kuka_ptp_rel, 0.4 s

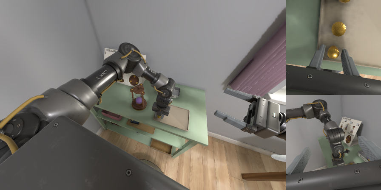R joints 33 45 -7 137 -54 10 -99, 427 -134 1184, 25 97 -7, 97 -24 8, 110. L joints 92 6 -123 95 -57 -1 1, 481 78 827, 0 0 -100, 4 -100 0, 38. Torso joints 758. Camera 120 34 1451, 59 29 -75, 44 -90 0

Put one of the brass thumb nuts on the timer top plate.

L: GRIP(0.3)
